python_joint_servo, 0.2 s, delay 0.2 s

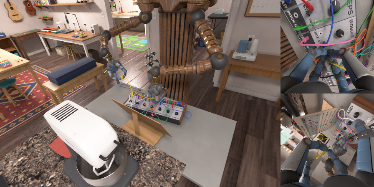R joints 65 72 -100 112 101 -40 -130, 665 -104 300, 24 78 -58, -96 29 0, 5, tips 0 -12 163, 115 0 177, 0 12 163, -116 0 177. L joints 47 67 -111 113 60 -81 -71, 546 137 86, 0 0 -100, 81 59 0, 4, tips 0 12 178, 12 0 178, 1 -12 179, -12 0 179. Torso joints 427. Base. Camera 1362 641 879, -62 -51 -59, -58 81 -9
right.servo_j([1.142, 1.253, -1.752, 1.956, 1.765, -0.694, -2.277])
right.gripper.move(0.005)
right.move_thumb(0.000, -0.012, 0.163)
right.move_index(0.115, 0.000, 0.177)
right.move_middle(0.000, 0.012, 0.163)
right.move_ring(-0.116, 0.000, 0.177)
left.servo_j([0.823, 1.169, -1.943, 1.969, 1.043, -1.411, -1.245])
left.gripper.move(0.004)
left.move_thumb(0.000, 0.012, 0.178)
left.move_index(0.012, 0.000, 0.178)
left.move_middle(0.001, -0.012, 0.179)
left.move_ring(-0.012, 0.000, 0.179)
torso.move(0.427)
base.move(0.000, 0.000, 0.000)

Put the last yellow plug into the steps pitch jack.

right.servo_j([1.142, 1.252, -1.752, 1.956, 1.766, -0.694, -2.278])
right.gripper.move(0.000)
right.move_thumb(0.000, 0.000, 0.153)
right.move_middle(0.001, -0.006, 0.148)
left.servo_j([0.814, 1.170, -1.948, 1.968, 1.032, -1.414, -1.243])
left.gripper.move(0.015)
left.move_thumb(0.000, 0.027, 0.177)
left.move_index(0.026, 0.000, 0.176)
left.move_middle(0.000, -0.026, 0.176)
left.move_ring(-0.026, 0.000, 0.176)
